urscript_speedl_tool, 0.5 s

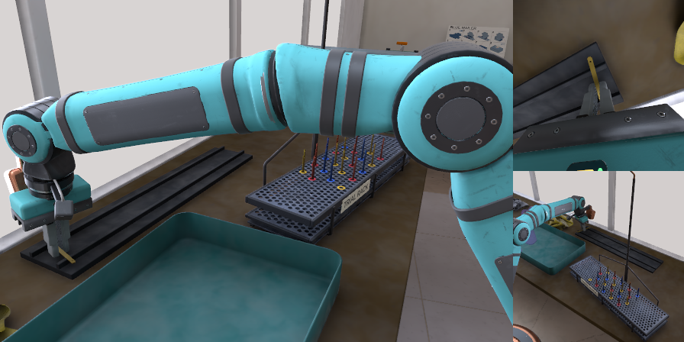R -336 410 601, -12 99 10, -66 0 -75, 7. Base. Camera 438, 1 39 92, 100 -2 0

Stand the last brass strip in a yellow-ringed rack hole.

speedl(in_tool([-0.019, -0.063, -0.038, 0.13, 0.01, 0.81]), a=5)
rq_move(243)
set_base([0.000, 0.000, 0.000])
